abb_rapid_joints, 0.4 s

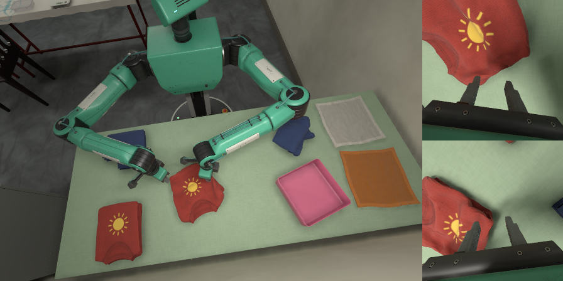R joints 88 44 -84 106 -94 91 98, 588 -192 108, 9 4 -99, -59 -80 -9, 48. L joints 101 20 -100 94 93 -82 -37, 602 27 108, 11 1 -99, -93 36 -10, 47. Torso joints 480. Base. Camera 816 58 947, -41 0 -91, 13 99 -6
T_ROB_R: MoveAbsJ [88.4,44.1,-83.8,105.7,-93.6,90.6,98.0], vmax, fine, tool0;
T_ROB_R: g_MoveTo 48.3;
T_ROB_L: MoveAbsJ [100.7,20.4,-99.9,94.4,93.2,-81.8,-37.4], vmax, fine, tool0;
T_ROB_L: g_MoveTo 47.0;
Set_torso [479.7];
Set_base [0.0,0.0,0.0];

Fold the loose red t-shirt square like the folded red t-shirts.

T_ROB_R: MoveAbsJ [88.7,44.1,-83.7,103.3,-92.0,91.5,79.4], vmax, fine, tool0;
T_ROB_R: g_MoveTo 48.2;
T_ROB_L: MoveAbsJ [99.9,20.7,-99.8,88.4,95.0,-81.7,-58.4], vmax, fine, tool0;
Set_base [0.0,0.1,0.0];
